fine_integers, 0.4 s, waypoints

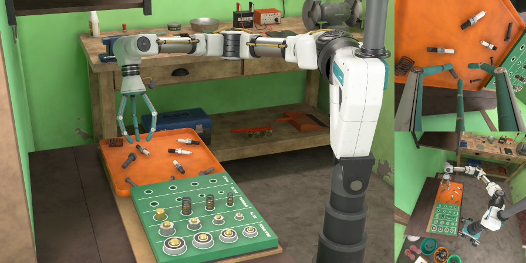R 632 -212 94, -12 35 -93, -24 90 37, 46, tips 0 -29 199, 25 15 200, -25 15 200. Base. Camera 401 1334 825, 3 -91 -41, -100 -3 -1
63219,-21168,9433,4026,-29904,-5630,4552,0,-2900,19918,2527,1450,19959,-2541,1468,19959,0,0,0

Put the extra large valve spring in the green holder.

70298,-31180,6463,8854,-31055,363,4526,0,-2903,19915,2532,1459,19953,-2548,1476,19953,5,-6,0
